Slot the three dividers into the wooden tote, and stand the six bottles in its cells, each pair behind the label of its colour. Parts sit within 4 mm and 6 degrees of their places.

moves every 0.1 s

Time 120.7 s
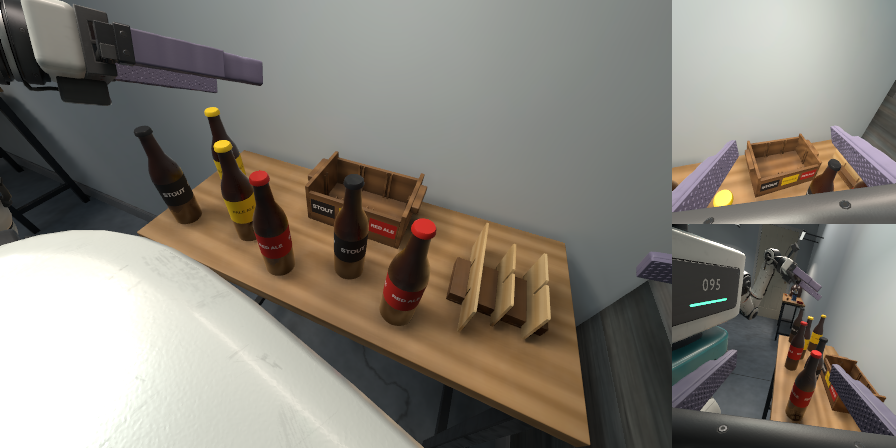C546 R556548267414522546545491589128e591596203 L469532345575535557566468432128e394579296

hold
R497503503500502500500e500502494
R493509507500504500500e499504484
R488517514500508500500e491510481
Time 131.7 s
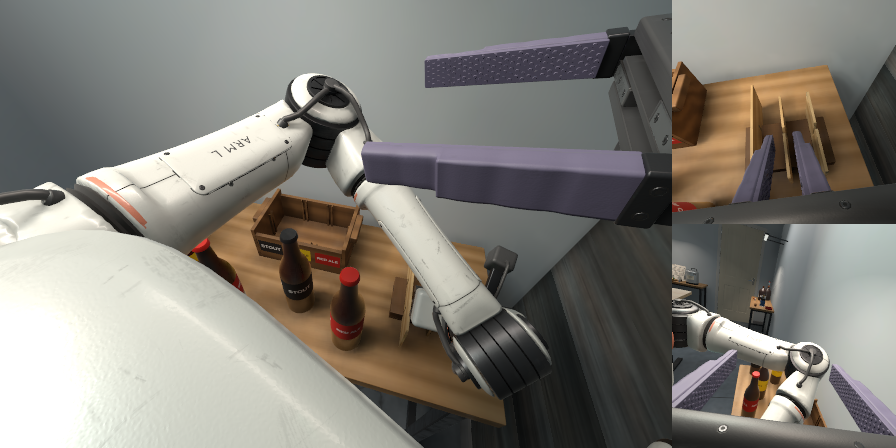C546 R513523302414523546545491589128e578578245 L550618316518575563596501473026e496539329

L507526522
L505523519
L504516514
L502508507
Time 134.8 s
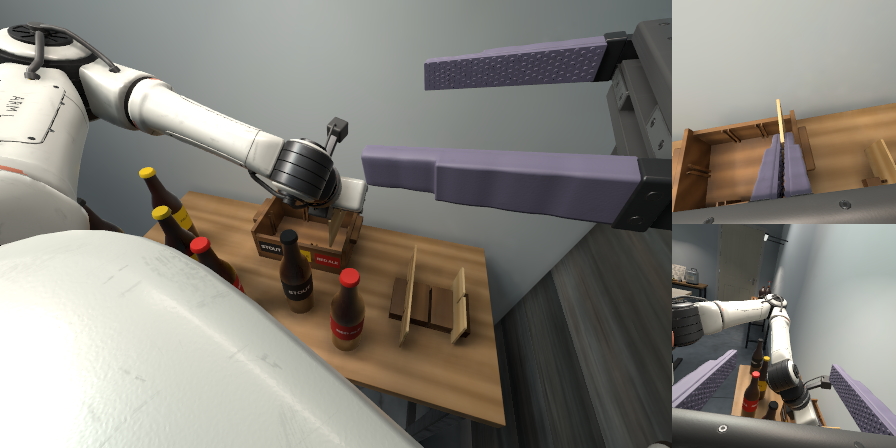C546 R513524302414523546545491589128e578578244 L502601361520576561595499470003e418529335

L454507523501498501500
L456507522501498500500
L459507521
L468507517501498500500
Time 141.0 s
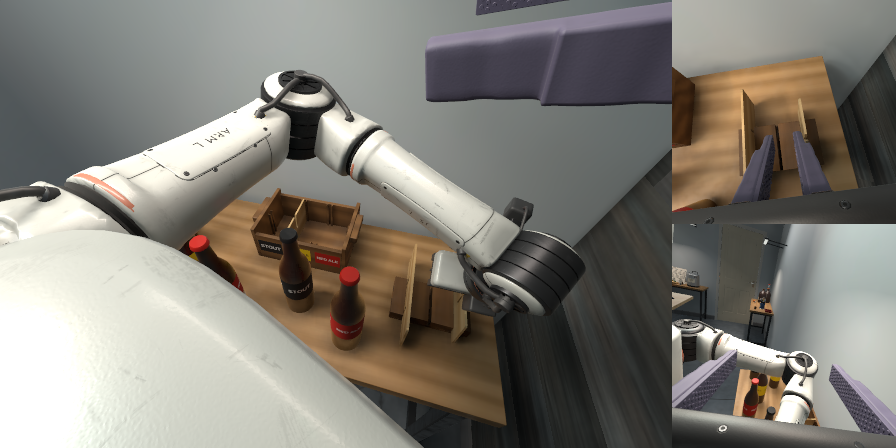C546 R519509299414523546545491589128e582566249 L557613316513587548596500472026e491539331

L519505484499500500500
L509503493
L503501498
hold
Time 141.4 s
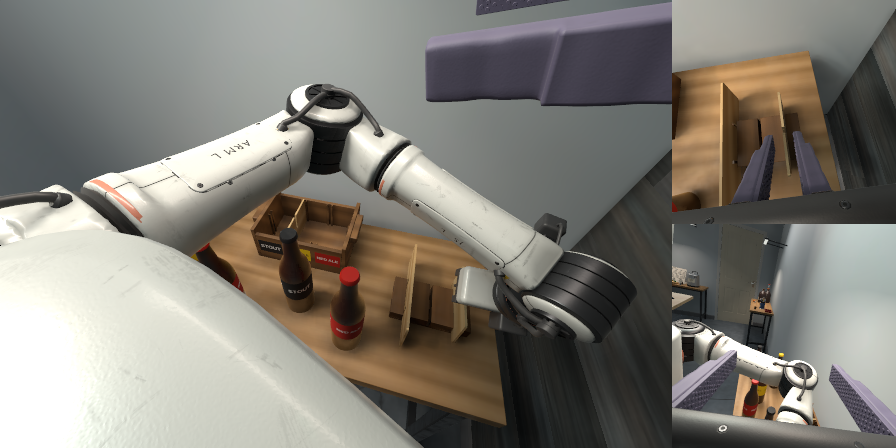C546 R519509299414523546545491589128e582566249 L562614312513587547596500473026e497541328

hold
L501507505
L502516510
R500500500 L503524513
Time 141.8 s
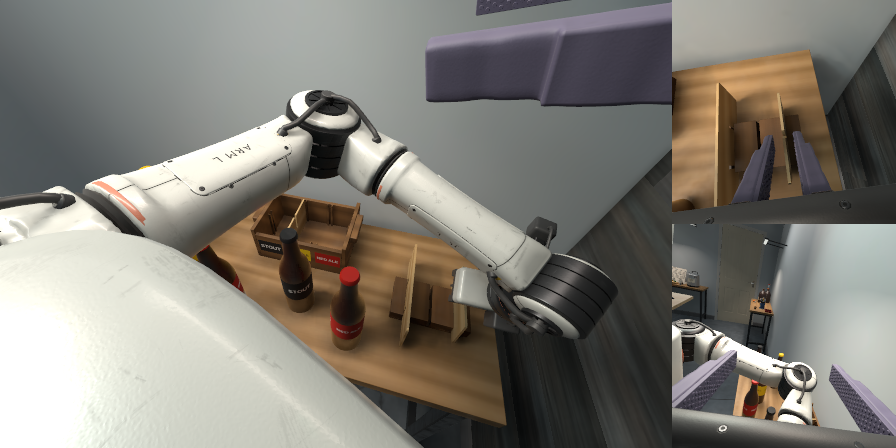C546 R519509299414523546545491589128e582566249 L563619315513587547596500472026e496542328

L504528515
L504525513
L503518509
L501509505
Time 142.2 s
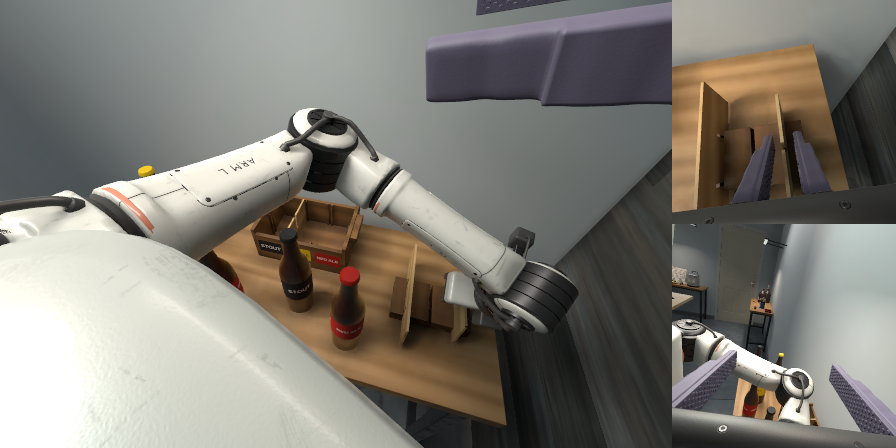C546 R519509299414523546545491589128e582566249 L564628320513587547596500472026e495548328

hold
L500500500
L500500500500500500474
hold
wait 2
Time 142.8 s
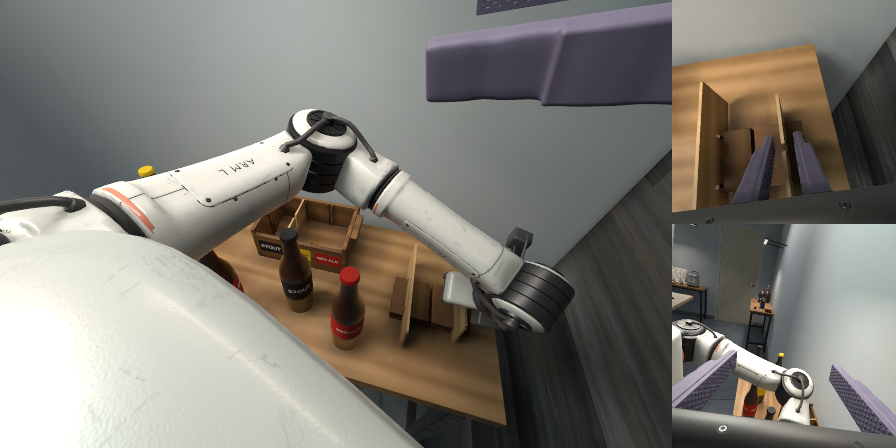C546 R519509299414523546545491589128e582566249 L564629320513587547596500472023e495548328

hold
hold
hold
hold
L500490500
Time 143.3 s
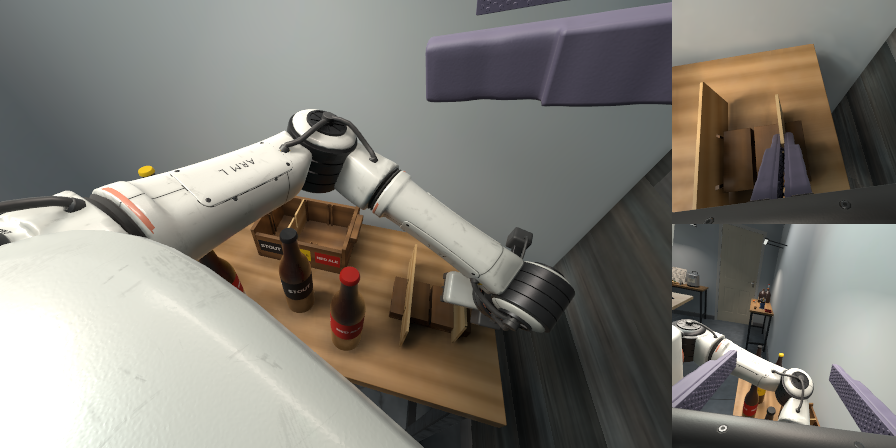C546 R519509299414523546545491589128e582566249 L564629320513587547596500472003e495548328

L499479501e499485503
L494469505
L487464511
L477465518
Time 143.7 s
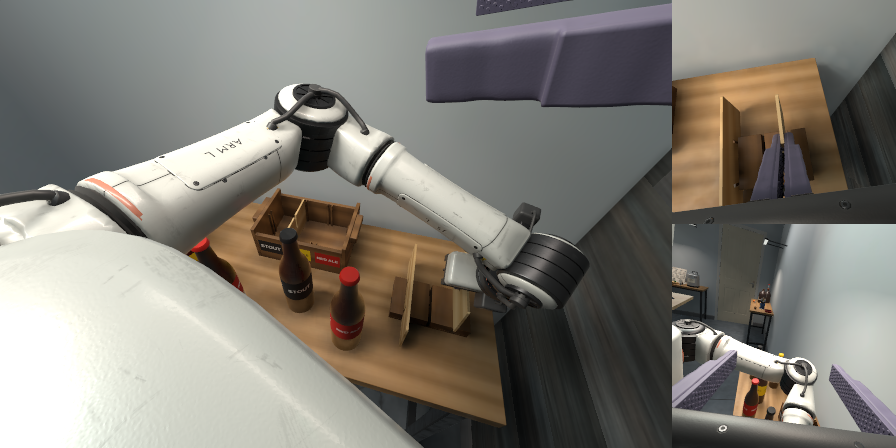C546 R519509299414523546545491589128e582566249 L562616322514587547596500472003e491540331

L469470525499500500500
L464476529
L461480530500501501500
L460484530e453488512
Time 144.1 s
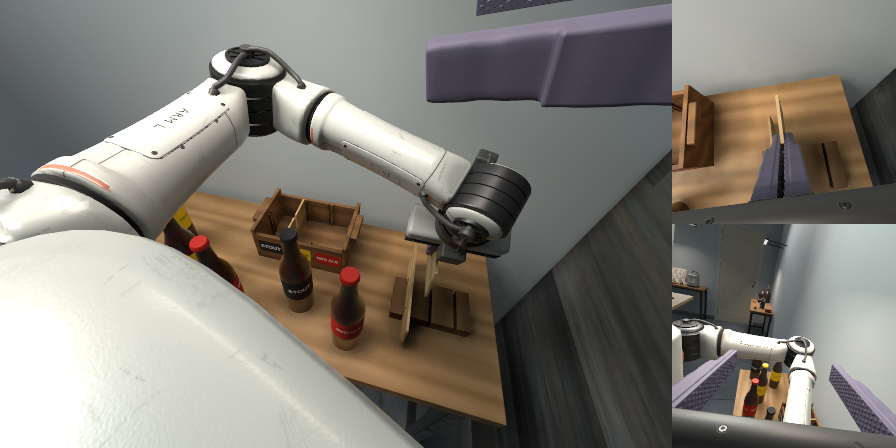C546 R519509299414523546545491589128e582566249 L546605334514588546596499471003e472534340

L459488529e450490509
L458491529e449494505
L457494530e447496501
L456496529500499500500
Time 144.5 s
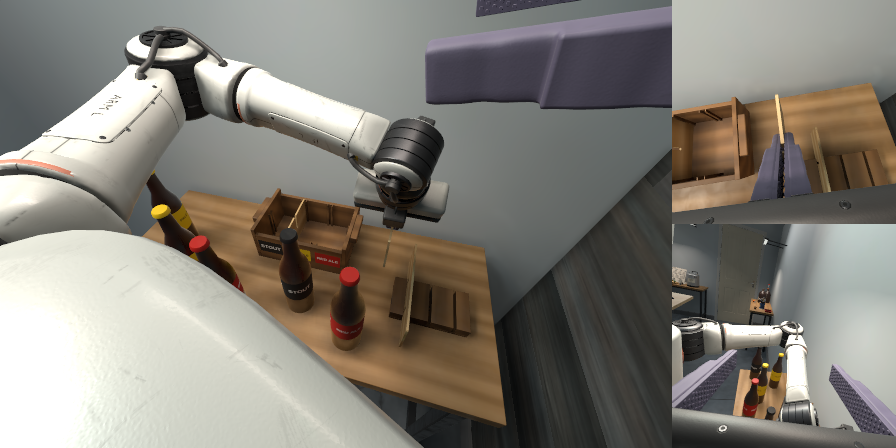C546 R519509299414523546545491589128e582566249 L528600348514588546596500471003e448530342

L455498528
L456502528
L456505528
L456508526500499501500e454503483
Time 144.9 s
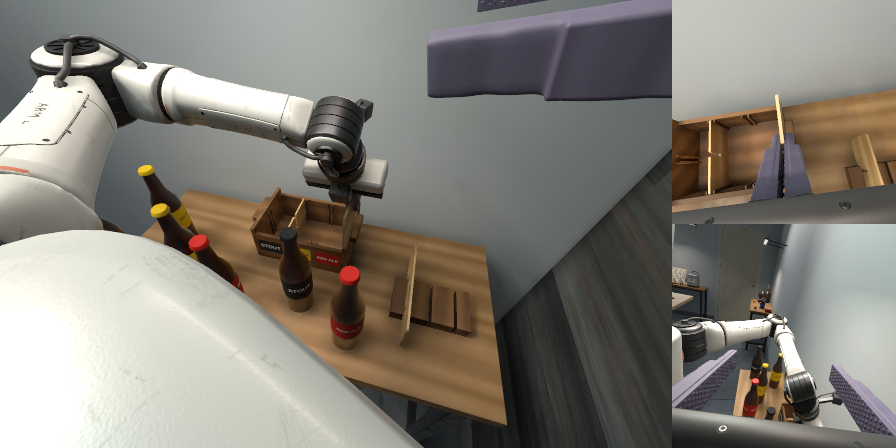C546 R519509299414523546545491589128e582566249 L508600360514588546596499472003e424532338

L459510523501498501500
L470511517
L481511511
L491507506500500500500
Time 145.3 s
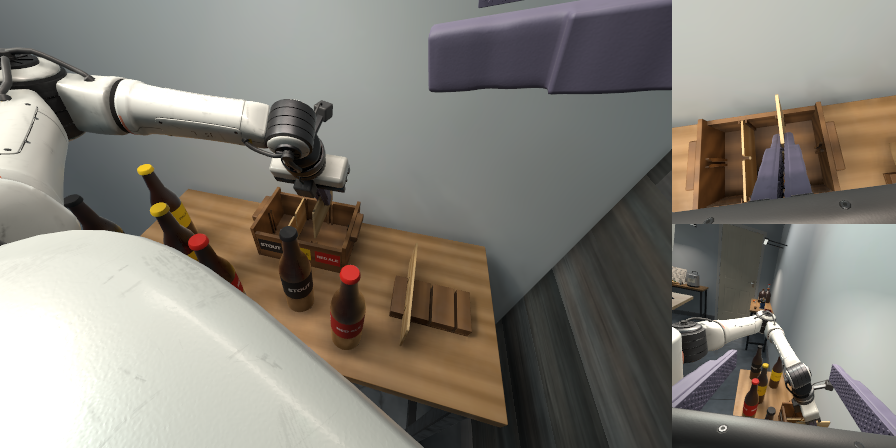C546 R519508299414523546545491589128e583565249 L494604368513587547596500473003e412534332

hold
hold
hold
L501505499
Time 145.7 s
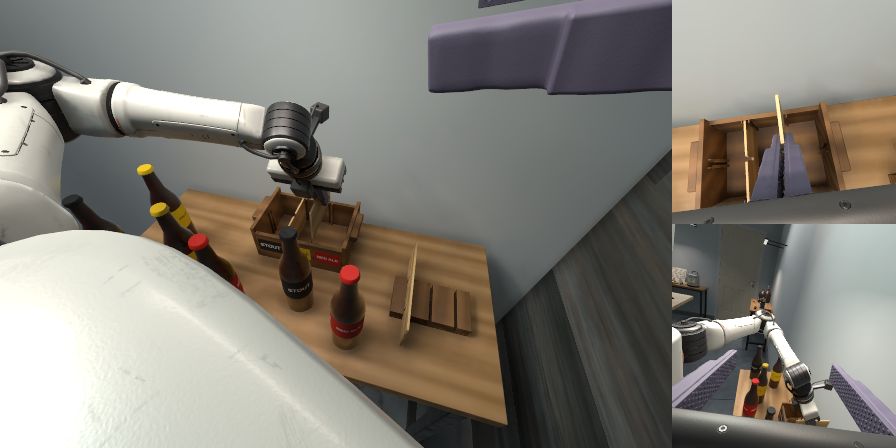C546 R519508299414523546545491589128e582565249 L494605368513587547596500473003e411534331

L501509499
L500511500
L500512500
L500514500
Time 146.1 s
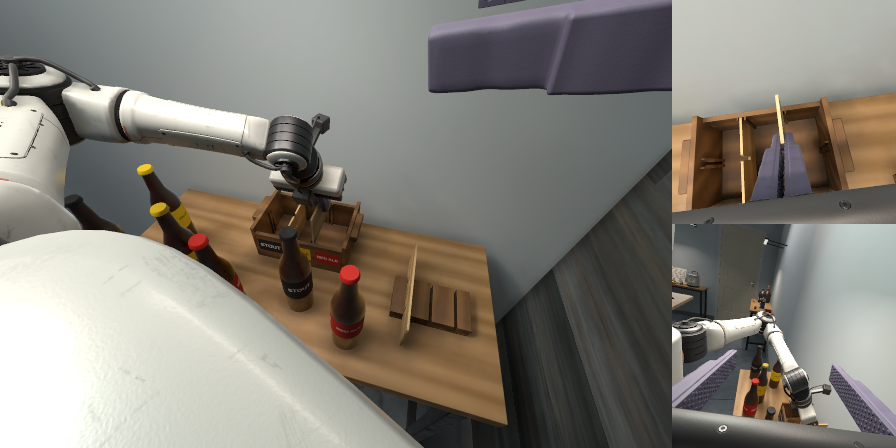C546 R519508299414523546545491589128e582565249 L494610368513587547596500473003e412535332

L500516500
L500519500
L500522500
L500524500
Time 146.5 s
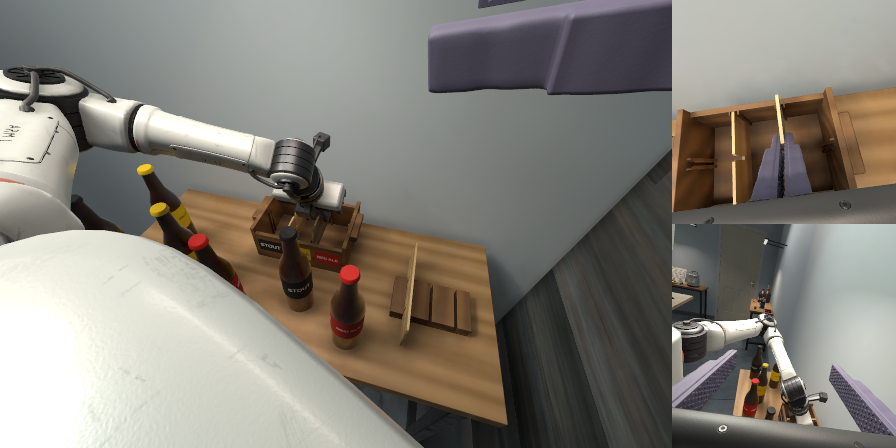C546 R519508299414523546545491589128e582565249 L494620368513588547596500473003e413538333

L500524500
L500519499
L500513499
L500506500
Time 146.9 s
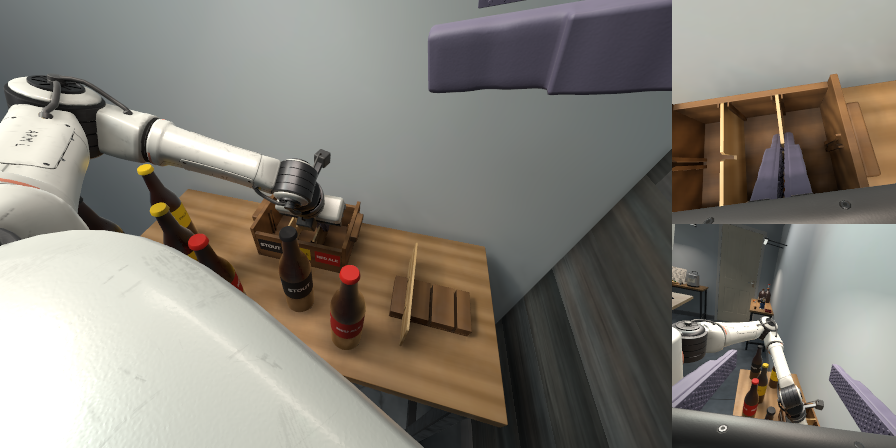C546 R519508299414523546545491589128e582565249 L494627368513587547596500473003e415540334

hold
hold
L500500500500500500514
hold
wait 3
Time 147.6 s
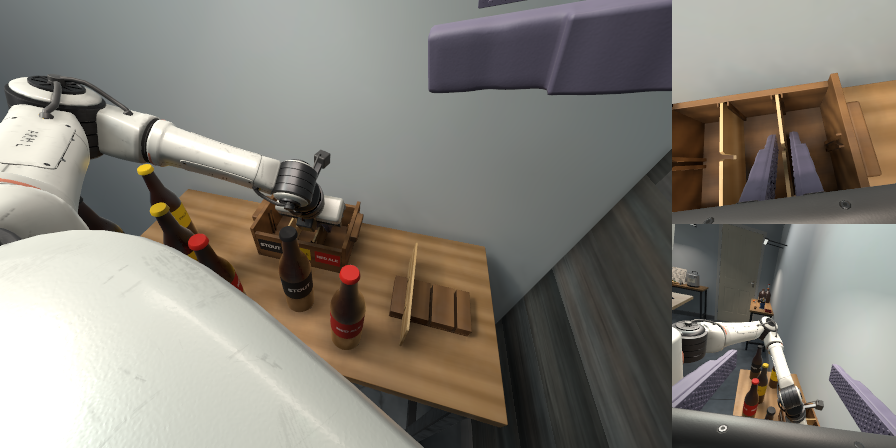C546 R519508299414523546545491589128e582565249 L494627368513587547596500473017e415540334

hold
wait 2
L500490500500500500509
L500479500
L500470500e493489497
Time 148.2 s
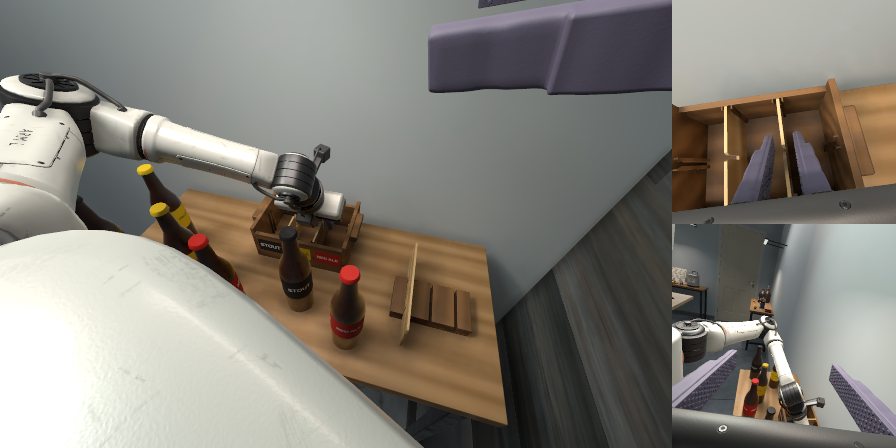C546 R519508299414523546545491589128e582565249 L494623368513587547596500473026e414539333

L501465498e495488498
R500500500 L510472489e505492502
L521483479501499500500e518495509
L531490472e532496516
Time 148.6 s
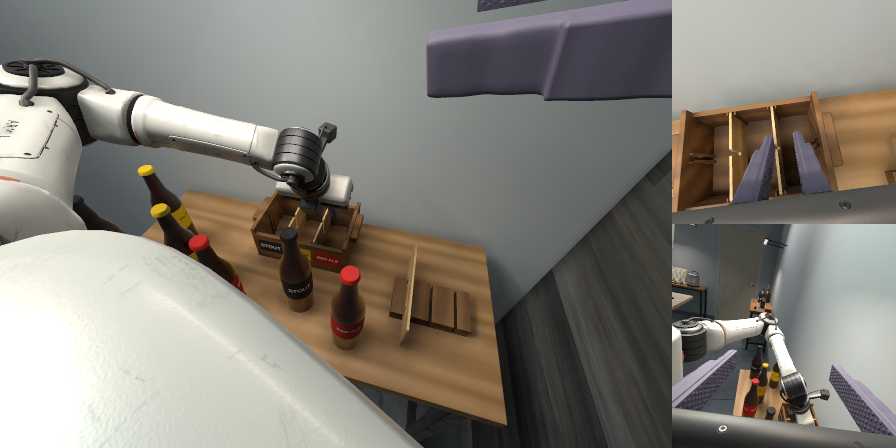C546 R519508299414523546545491589128e583565249 L499611363513587547596500473026e416535334

L537493468501499500500e545497518
L540494466e551496517
L541495466e556497513
L541496466e557497509
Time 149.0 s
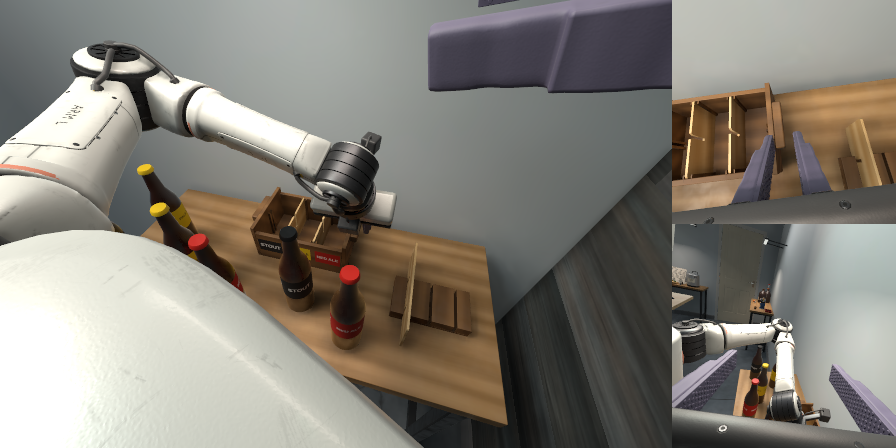C546 R519508299414523546545491589128e583565249 L516607349513587548597500474026e438533341

L539498465501500500500
L536501462
L532504459502501499500
L526506458504501498500
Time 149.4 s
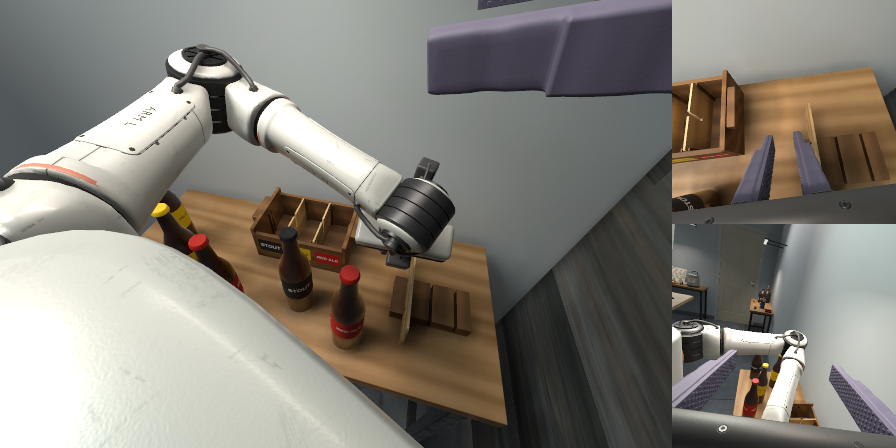C546 R519508299414523546545491589128e582565249 L531608332513585550597501474026e463535342

L520509458505501498500e549510489
L513511469506501498500e540508488
L507510481505501498500e526509490
L503505492503501499500
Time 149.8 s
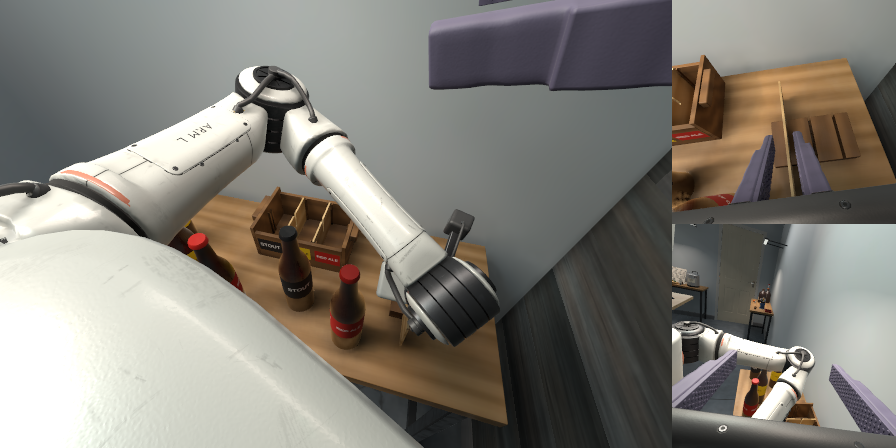C546 R519508299414523546545491589128e582565249 L538612318516580557596500473026e481539336

L500502498
hold
hold
L501508505
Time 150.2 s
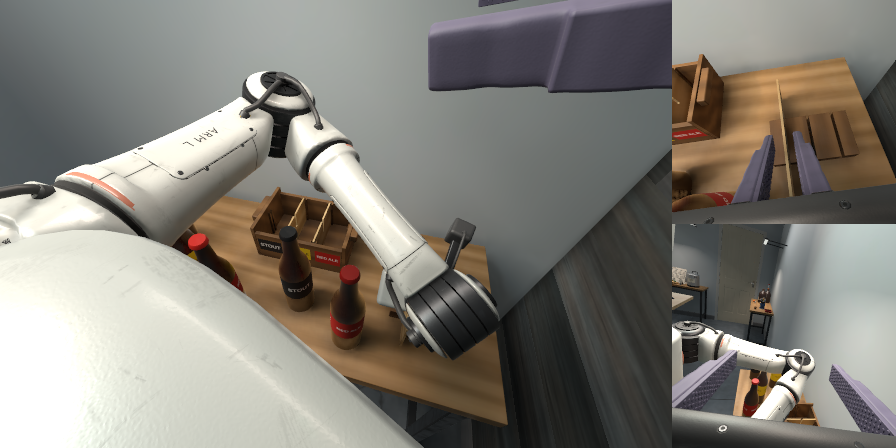C546 R519508299414523546545491589128e582565249 L538612317517580558596500473026e482540336

L503517511
L505524517
L505527520
L504524517
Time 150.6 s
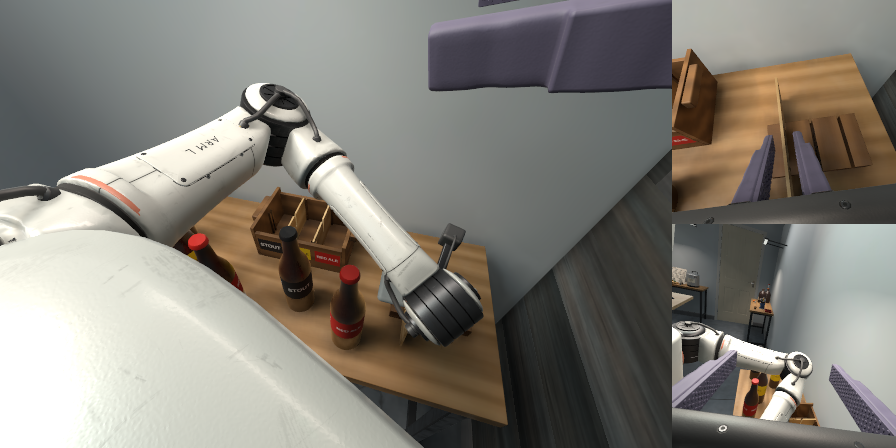C546 R519508299414523546545491589128e582565249 L540622324516580558596500473026e480544337

L503517512
L502509507
hold
hold
